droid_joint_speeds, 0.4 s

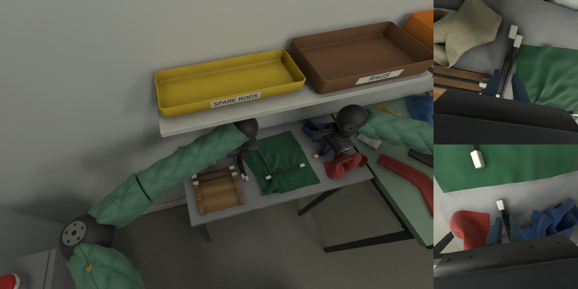R joints 90 56 -90 111 90 -90 -43, 728 -281 24, 0 0 -100, 99 14 0, 18. L joints 89 34 -88 102 89 -91 70, 771 61 27, 0 0 -100, 3 -100 0, 27. Torso joints 450. Base. Camera 417 211 748, 52 -9 -85, -21 -98 -3

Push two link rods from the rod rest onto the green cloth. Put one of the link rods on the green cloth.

[-0.03, 0.01, -0.01, 0.00, -0.02, 0.02, -0.01, 0.84, -0.02, 0.00, -0.01, -0.01, -0.02, 0.02, -0.01, 0.75, 0.000, 0.000, 0.000, 0.000]
